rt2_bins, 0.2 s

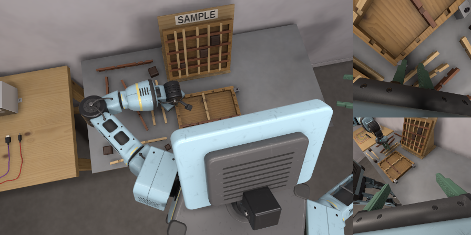R 531 -314 350, 5 82 -58, 100 -9 -3, 110. L 330 314 91, 0 1 -100, -89 45 1, 27. Base. Camera 59 201 1113, 21 7 -98, 32 -95 0

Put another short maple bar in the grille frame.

0 128 128 128 128 128 128 0 126 163 126 127 128 87 193 128 128 128
